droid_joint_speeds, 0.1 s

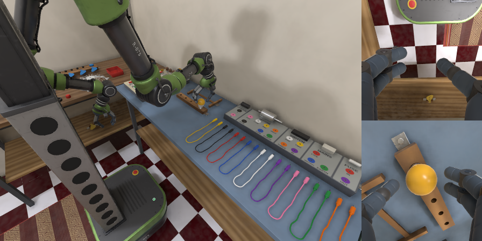R joints -15 16 81 -16 -74 -143, 582 -102 876, -20 8 -98, -91 34 22, 60, tips 0 -39 146, 12 37 146, -12 38 146. L joints -7 -39 104 0 -104 0, 105 220 739, 0 0 -100, -99 12 0, 40, tips 0 29 145, 12 -28 147, -12 -28 146. Torso joints 716. Base. Camera -30 -646 1413, 48 58 -65, 77 -64 0

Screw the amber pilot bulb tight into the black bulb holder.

[0.00, 0.00, 0.00, 0.00, 0.00, 0.00, 0.60, 0.000, 0.013, 0.000, 0.000, -0.012, 0.000, 0.000, -0.012, 0.000, 0.00, 0.00, 0.00, 0.00, 0.00, 0.00, 0.68, 0.000, 0.000, 0.000, 0.000, 0.000, 0.000, 0.000, 0.000, 0.000, 0.000, 0.000, 0.000, 0.00]
